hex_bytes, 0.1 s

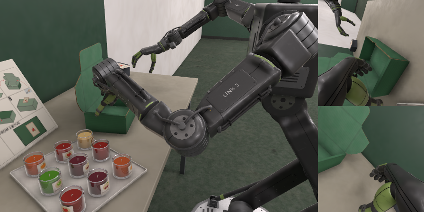R -78 328 1184, -33 94 -4, -93 -33 -13, 75, tips 15 2 125, 21 92 125, 4 92 125, -12 92 122, -27 91 109. L -188 361 765, -47 86 19, -31 4 -95, 75, tips 14 -2 124, 21 -92 125, 4 -92 125, -12 -92 121, -27 -90 109. Base. Camera 1257, 1 42 91, 100 -2 0

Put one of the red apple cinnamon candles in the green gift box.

80080080080080080038A80080080080080080080080080080080080080080080080B8817EC7A78756DD388800800800800800800800800800800800800800800800800800800
